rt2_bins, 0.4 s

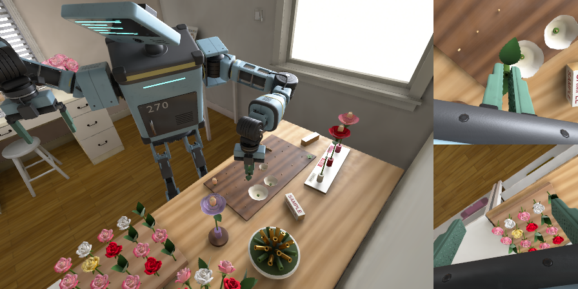R 320 -383 431, 0 0 -100, 0 100 0, 110. L 471 208 134, 0 0 -100, 57 82 0, 9. Base. Camera 1011 -84 780, -74 23 -63, 37 93 -9

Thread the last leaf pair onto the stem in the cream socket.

0 128 128 128 128 128 128 0 148 194 163 128 128 104 236 128 128 128
